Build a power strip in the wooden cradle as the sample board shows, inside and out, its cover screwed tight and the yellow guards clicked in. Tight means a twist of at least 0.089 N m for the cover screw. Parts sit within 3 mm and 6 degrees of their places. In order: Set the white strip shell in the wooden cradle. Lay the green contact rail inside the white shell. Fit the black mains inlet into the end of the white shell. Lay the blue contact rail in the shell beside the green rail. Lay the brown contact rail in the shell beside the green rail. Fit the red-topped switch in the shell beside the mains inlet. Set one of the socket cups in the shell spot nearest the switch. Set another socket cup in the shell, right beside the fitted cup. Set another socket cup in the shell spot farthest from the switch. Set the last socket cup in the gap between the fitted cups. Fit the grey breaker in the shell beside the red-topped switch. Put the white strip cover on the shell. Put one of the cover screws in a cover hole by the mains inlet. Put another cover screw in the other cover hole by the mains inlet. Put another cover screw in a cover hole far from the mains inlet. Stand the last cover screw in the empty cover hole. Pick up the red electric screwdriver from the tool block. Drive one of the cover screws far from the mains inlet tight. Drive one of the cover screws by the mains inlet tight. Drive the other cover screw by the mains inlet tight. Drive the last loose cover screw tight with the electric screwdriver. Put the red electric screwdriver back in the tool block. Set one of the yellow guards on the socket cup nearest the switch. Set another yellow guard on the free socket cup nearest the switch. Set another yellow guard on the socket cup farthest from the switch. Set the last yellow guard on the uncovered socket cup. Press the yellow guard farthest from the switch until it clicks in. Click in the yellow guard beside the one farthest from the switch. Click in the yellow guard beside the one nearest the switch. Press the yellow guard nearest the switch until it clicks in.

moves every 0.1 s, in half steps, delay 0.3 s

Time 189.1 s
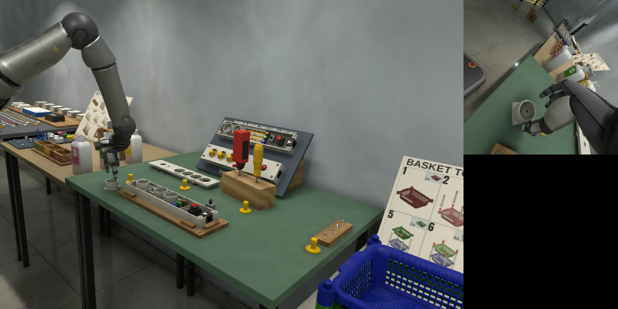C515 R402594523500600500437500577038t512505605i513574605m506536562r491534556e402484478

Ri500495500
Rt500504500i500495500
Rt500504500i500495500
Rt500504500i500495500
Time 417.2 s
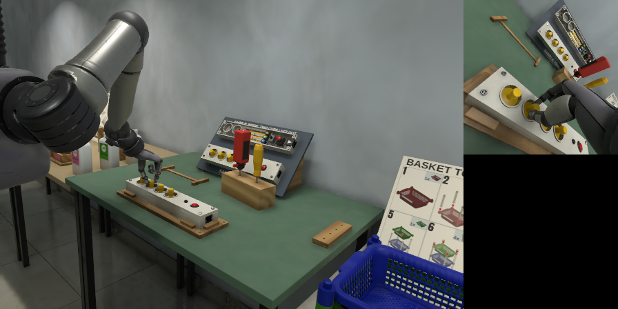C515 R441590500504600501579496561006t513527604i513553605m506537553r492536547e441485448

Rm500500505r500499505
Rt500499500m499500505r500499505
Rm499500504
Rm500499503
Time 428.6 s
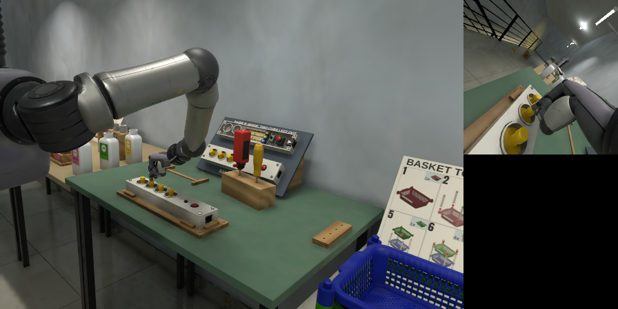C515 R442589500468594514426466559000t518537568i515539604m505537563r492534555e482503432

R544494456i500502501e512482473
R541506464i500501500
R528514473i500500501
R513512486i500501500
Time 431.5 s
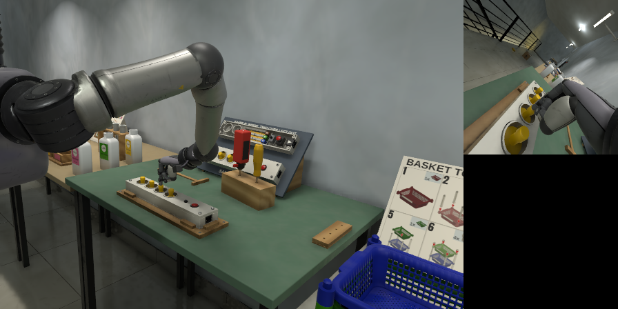C515 R451589492468594515426465558000t518537568i515540604m505537563r492534555e485501427

R499512502496500498500i499502501
R498502499i499502501
R502488496
R519482482
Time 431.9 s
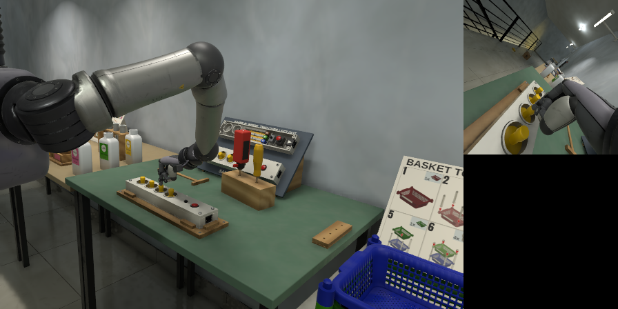C515 R451588492467593514426466558000t518537568i515539604m505537563r492534555e485500427

R538480465
R548492454i500499500
R543506458
R528512473
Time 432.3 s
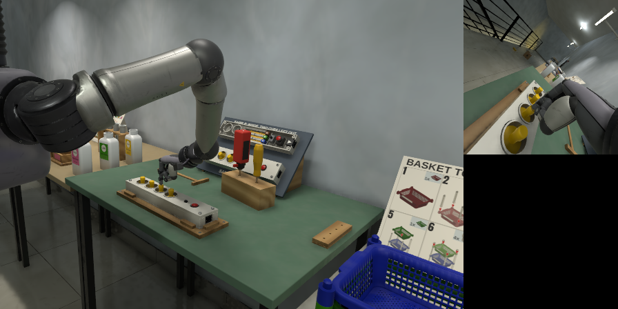C515 R452587491468594513426467559000t518537568i514541605m505537563r492534555e484498426

R512508488
hold
hold
hold
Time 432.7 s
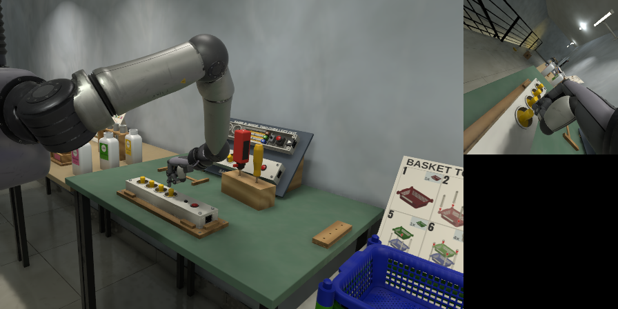C515 R459587485468594513426467559000t518537568i514540605m505537563r492534555e486497421

R498502499
R498508499
R497514501
R497516501
R498522499
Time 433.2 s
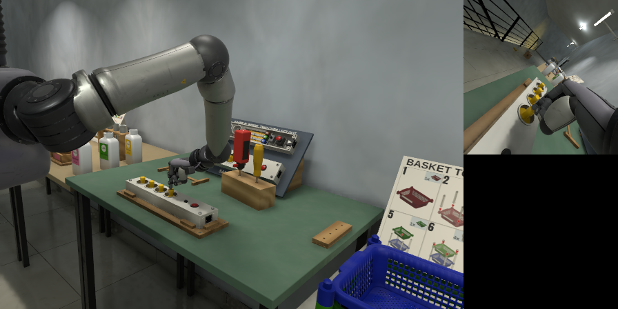C515 R460588484468594513426467559000t518537568i514540605m505537563r492534555e487497421

R498526499
R500530500
R500530500i500501500
R500532500
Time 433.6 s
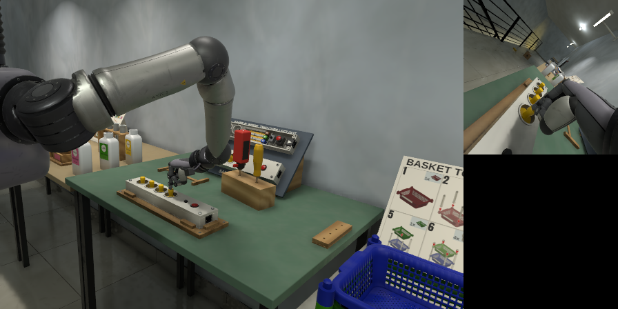C515 R460588484468594514426466559000t518537568i514540604m505537563r492534555e487498422

R500532500
R500532500i500502501
R500534500
hold
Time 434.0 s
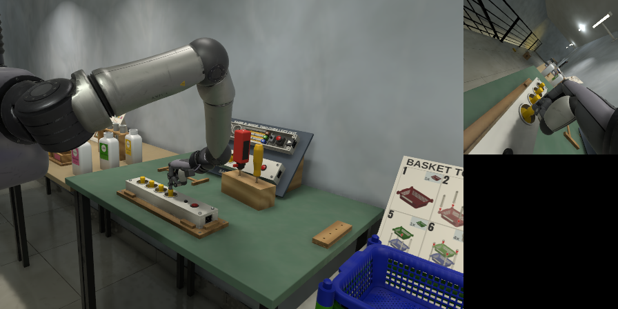C515 R460589484468593514426465558000t518537568i514540605m505537563r492534555e487499422

Ri500501500
hold
Ri500499500
Ri499501500
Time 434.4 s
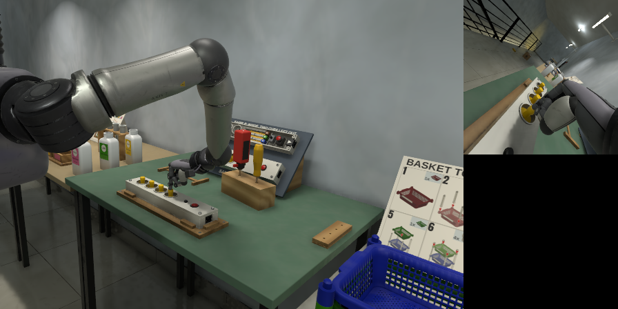C515 R460589484467593515427465558000t518537568i514541605m505537563r492534555e487499422

hold
R502504505498500499500i499500500
R501508503i499502501
R499512502497502497500
R498500499i500499500
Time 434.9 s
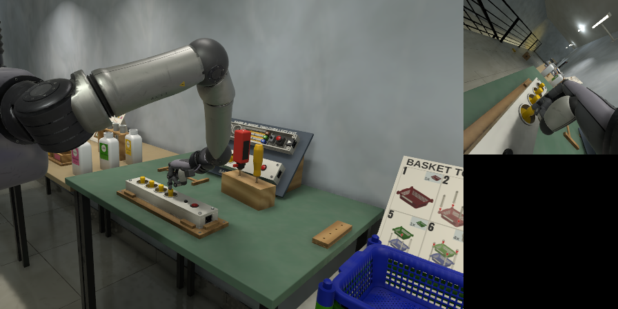C515 R460588484467593515427465558000t518537568i514541605m505537563r492534555e487499422

R498486499
R497466501
R497448501498500499500
R496428498e485452480
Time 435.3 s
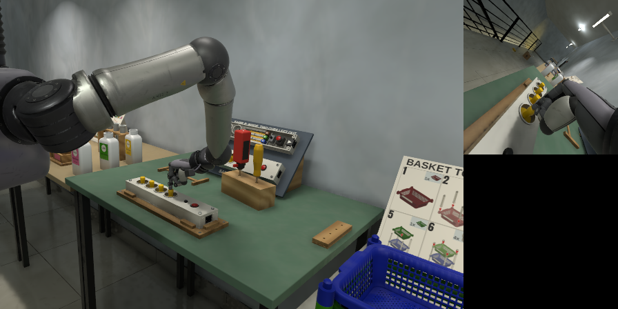C515 R460588484468594514427466559000t518537568i514541605m505537563r492534555e487498421

R496416498e481446474
R498420499i500501500e481450474
R498436499
R497460501i500501500
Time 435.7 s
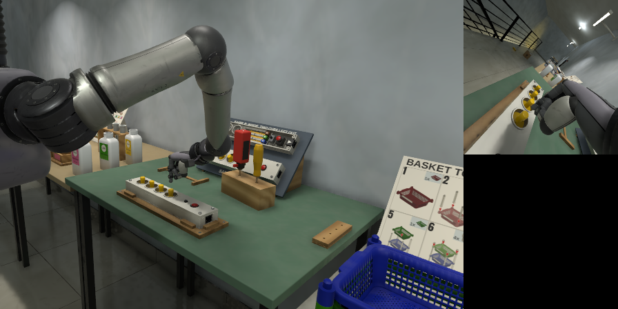C515 R460581484469594513427467559000t518537568i515540604m505537563r492534555e485492420

hold
hold
hold
R498500499
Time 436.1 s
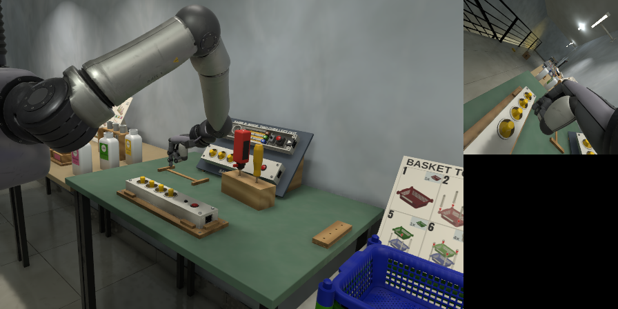C515 R460570484469594513427467559000t518537568i515540604m505537563r492534555e482485416

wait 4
R498500499
hold
hold
Rt500500502i500502501
Rt499498515i499514504m500500510r500499504
Rt497484532i500531503m499512529r499501521
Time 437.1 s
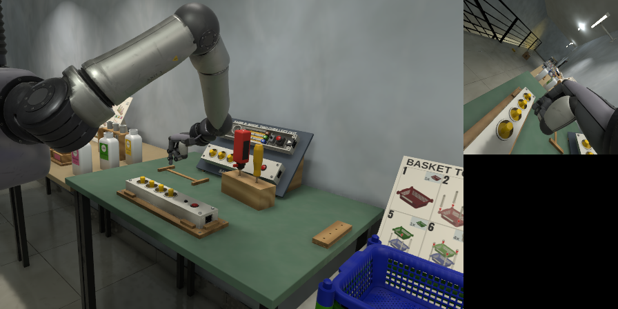C515 R460569484469594513427467559000t518537568i515540604m505537563r492534555e482484416

Rt496464534i502539500m498531539r498523543
Rt496456521i504535496m499549531r498546542
Rm500538515r499554524
Rt499483499m500523502r500533506
Rt500493498m500511499r500517498
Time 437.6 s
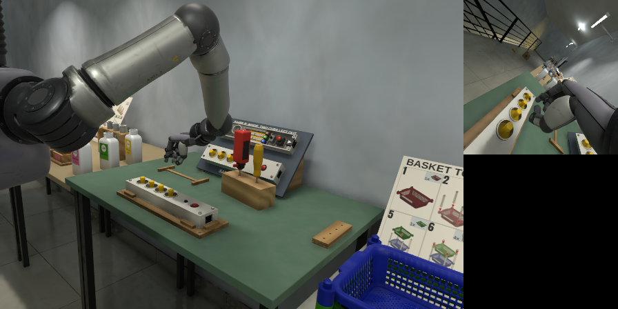C515 R460569484469594513427467559020t515525598i514568608m504546591r491535578e482484416

Ri500501500r500507499
hold
hold
hold
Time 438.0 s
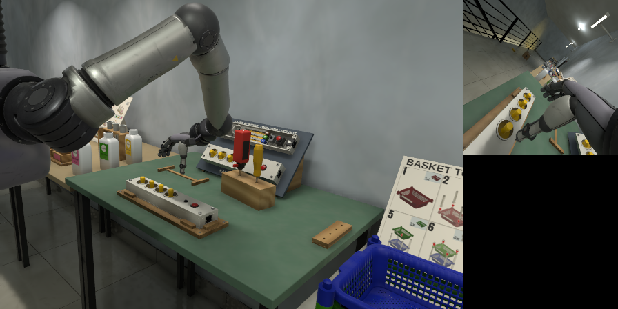C515 R460569484469594513427467559081t513492604i518588604m504585605r490584603e482484416

hold
hold
hold
hold
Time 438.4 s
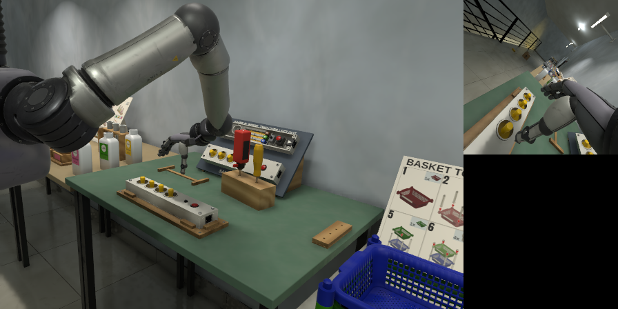C515 R460569484469594513427467559081t513490603i518589604m504589605r490590602e482484416

hold
hold
hold
hold
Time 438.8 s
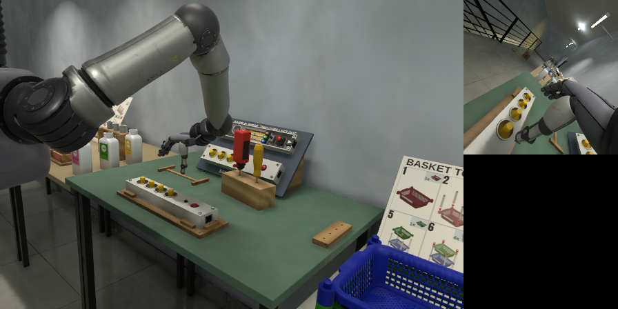C515 R460569484469594513427467559081t513490603i518589604m504589605r490590602e482484416

hold
hold
hold
hold
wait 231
done
